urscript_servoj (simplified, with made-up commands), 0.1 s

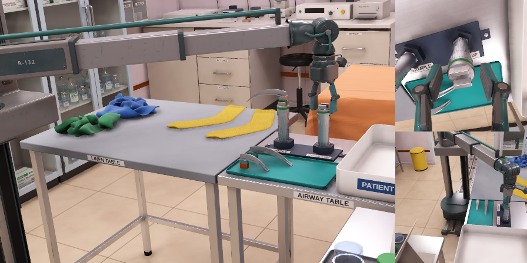R joints -35 91 279 279 0 -91 137, 885 583 150, 0 0 -100, 98 -21 0, 52. Torso joints 689. Base. Camera 1406 -881 608, -53 79 -32, 84 53 -7
servoj([-0.6092, 1.5889, 0.279, 0.279, 0.0010, -1.5892, 2.3962])
rq_move(116)
set_torso([0.689])
set_base([0.000, 0.000, 0.0000])

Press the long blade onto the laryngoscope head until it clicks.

servoj([-0.6086, 1.6347, 0.276, 0.276, 0.0008, -1.6356, 2.0676])
rq_move(124)
